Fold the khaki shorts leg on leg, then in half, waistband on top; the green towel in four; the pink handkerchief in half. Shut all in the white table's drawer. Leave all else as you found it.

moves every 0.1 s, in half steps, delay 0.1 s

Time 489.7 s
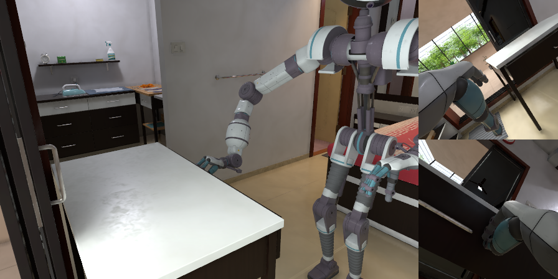C518 R480662602428551453457414472000t520546652i531560653m506559652e563572700 L642627475461591484584542534115t521510653i530374655m506374655e768519454

R468502480
R477502484
R484502489
hold
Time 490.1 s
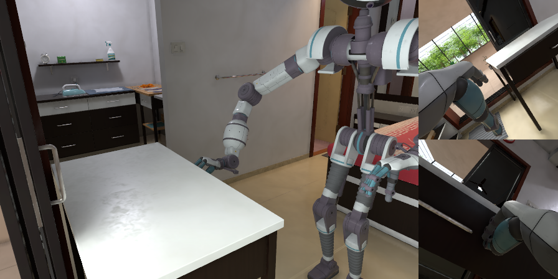C518 R475662600428551453458414472000t520546652i531560653m506559652e561573697 L642627475461591484584542534115t521510653i530374655m506374655e768519454

hold
R485502490i501506502
R482502488
R479504485t500502499
R478504482502498497500
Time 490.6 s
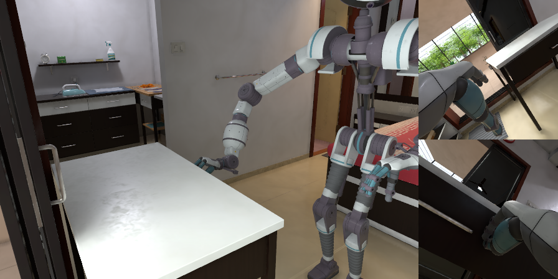C518 R475662599428551453458414472000t520546652i531560652m506558652e561573696 L642627475461591484584542534115t521510653i530374655m506374655e768519454

R478506482
R478506482
R478506482
R476504481
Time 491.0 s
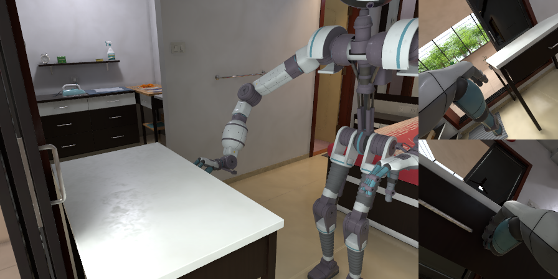C518 R473662598428551453457414471000t520546652i531561653m506559652e561573695 L642627475461591484584542534115t521510653i530374655m506374655e768519454

R476504481t500502500
R478506482
R478506482
R478504482
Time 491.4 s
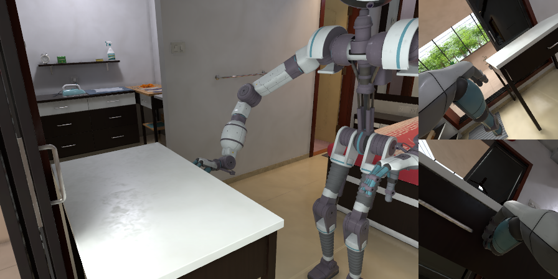C518 R471662597428551453457414472000t520546652i531561653m506559652e560574693 L642627475461591484584542534115t521510653i530374655m506374655e768519454

R478504482
R478504482t500503499i500505502
R478504482
R478504482i500504502
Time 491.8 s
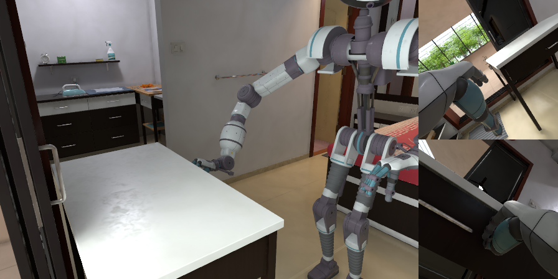C518 R469662595428551453457414472000t520547652i531561653m506559652e560574691 L642627475461591484584542534115t521510653i530374655m506374655e768519454

R478504482
R478504482
R478504482
R476504481
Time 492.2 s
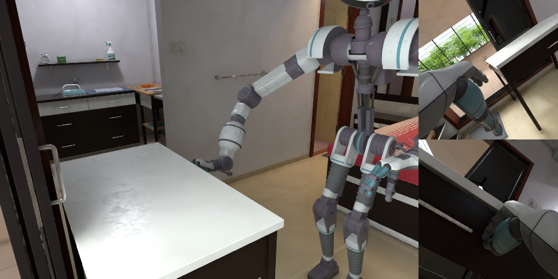C518 R467662594428552453457414471000t520546652i530560653m506558652e559575690 L642627475461591484584542534115t521510653i530374655m506374655e768519454

R472506481i501506502
R497504498500500500500t501503499
R498506499
R495506497501498498500
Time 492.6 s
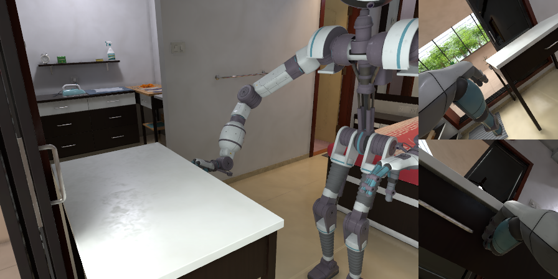C518 R467662594428551453457414472000t520547652i531561653m506560652e560575690 L642627475461591484584542534115t521510653i530374655m506374655e768519454

hold
hold
hold
R495504494
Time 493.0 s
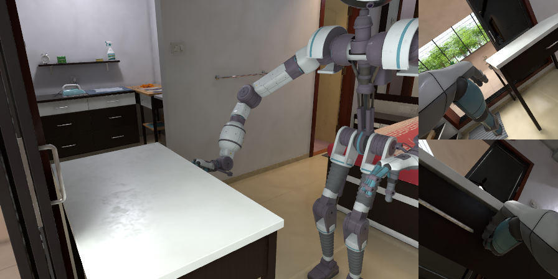C518 R467662594428551453457414471000t520547652i531561653m506560652e560575690 L642627475461591484584542534115t521510653i530374655m506374655e768519454

R496504495
R499504497i500503501
R503502499
R509502504t500501500i501504501m500504501
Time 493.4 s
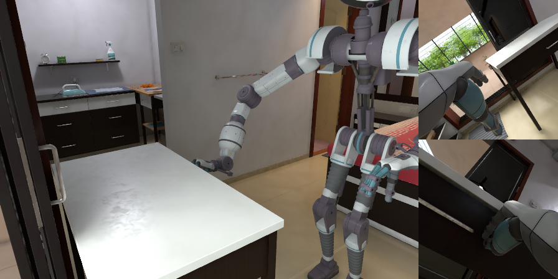C518 R467663594428551453457414471000t520547652i531563654m506561653e560575690 L641627475461591484584542534115t521510653i530374655m506374655e768519454

R514500507t500498501i501507501m500507501
R521500512t500494501i500509501m500509501
R524498514498500499500t501496502i499506501m500506501
R528498519t501495501i499506500m500507500
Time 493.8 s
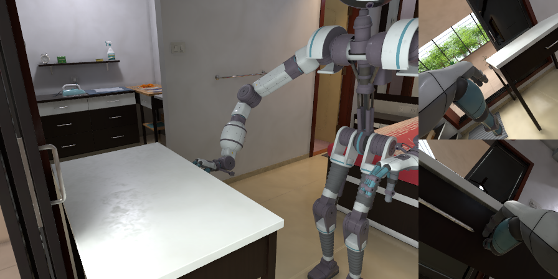C518 R471663596429552453457414471005t520545652i531571655m506569654e560575693 L641627475461591484584542534115t521510653i530374655m506374655e768519454

R531496519i499503500m500503500
R532496520t500496500i500505500m500505500
R532496520501500498500t500499500i500501500m500501500
R534494521502500497500t500496500i500504500m500504500e504478529
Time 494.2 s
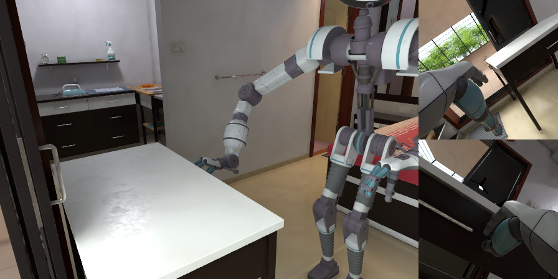C518 R477662600429552453456415472014t521540653i530576655m506574654e562573698 L641627475461591484584542534115t521510653i530374655m506374655e768519454

R536490522503498495500t501499500i499500500m500502500
R537488523505498493500t501496500i500504500m500505500
R539488524505498493500t501499500i500501500m500502500
R541484526502498494500t500496500i500504500m500504500
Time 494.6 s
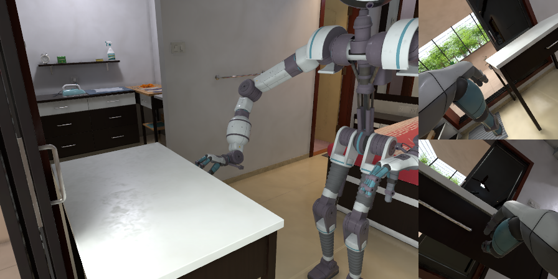C518 R484661605431556454453417469020t521538653i530578655m506578654e563568705 L641627475461591484584542534115t521510653i530374655m506374655e768519454

R542482527503498495500t500499500i500501500m500501500
R544480528505498493500t500496500i500504500m500504500
R542480527505500493500t500499500i500501500m500501500
R542480527503500492500t500496500i500504500m500504500
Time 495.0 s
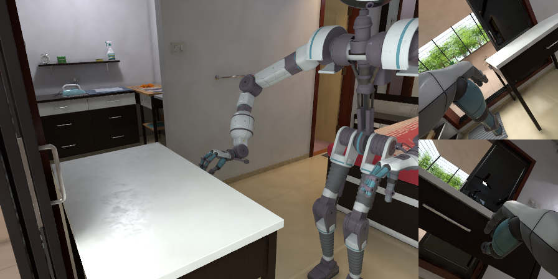C518 R493657610434560455450420466026t521535653i530581655m506581654e566562713 L641627475461591484584542534115t521510653i530374655m506374655e768519454

R542480524502498494500t500499500i500501500m500501500e507462532
R539480524503498495500t500496500i500504500m500504500
R537480523505498493500t500499500i500501500m500501500
R537482523505498493500t500496500i500504500m500504500
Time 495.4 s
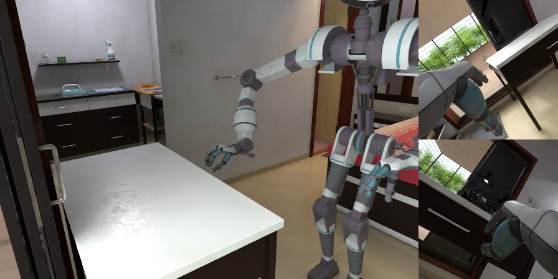C518 R501653615437564456447423464032t521532653i530584655m506584654e567555720 L641627475461591484584542534115t521510653i530374655m506374655e768519454

R536478522505498493500t500499500i500501500m500501500
R536480522505498493500t500496500i500504500m500504500
R536480522505498493500t500499500i500501500m500501500
R535480519505498493500t500495500i500504500m500504500
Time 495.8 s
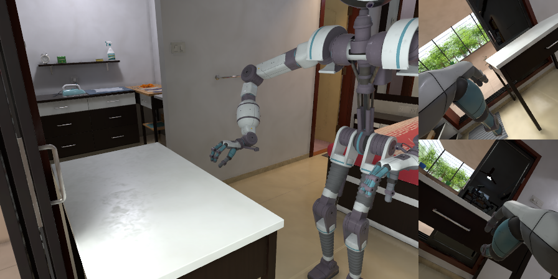C518 R509649620440568458444427461037t521529653i530587655m506587654e570548727 L641627475461591484584542534115t521510653i530374655m506374655e768519454

R534478518505498493500t500499500i500501500m500501500
R534478518503498492500t500496500i500504500m500504500
R534478518505498493500t500499500i500501500m500501500
R531478519505498493500t501496500i500504500m500504500
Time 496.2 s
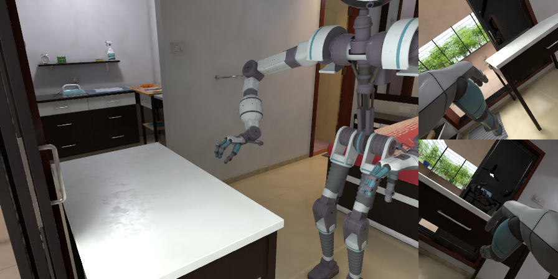C518 R516645624444572459441431458043t521526653i530590655m506590655e573541732 L641627475461591484584542534115t521510653i530374655m506374655e768519454

R530480516505498493500t501499500i500501500m500501500
R525482513503498495500t500495500i500504500m500504500
R522484510502498494500t500499500i500501500m500501500
R516488509501498496500t500495500i500504500m500504500
